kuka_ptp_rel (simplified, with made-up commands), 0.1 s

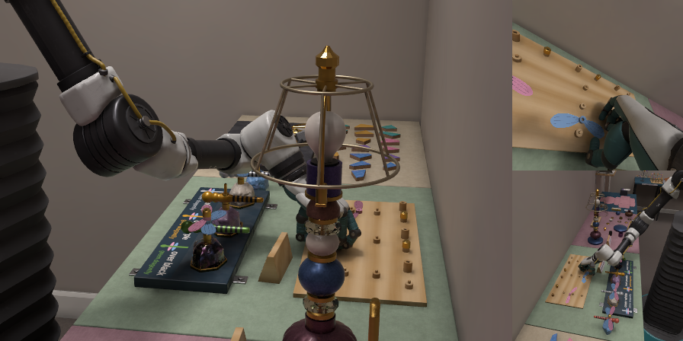R joints 1 29 74 -9 -77 94, 340 -555 7, 0 0 -100, -6 -100 0, 20, tips 16 22 107, 17 71 108, 6 43 75, -10 41 66, -21 39 59. Torso joints 418. Base. Camera -776 -941 526, 86 40 -30, 42 -91 0

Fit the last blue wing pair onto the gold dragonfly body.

PTP_REL {A1 0.07, A2 -0.01, A3 -0.18, A4 -0.01, A5 0.12, A6 -0.01}
GRIP(20.0)
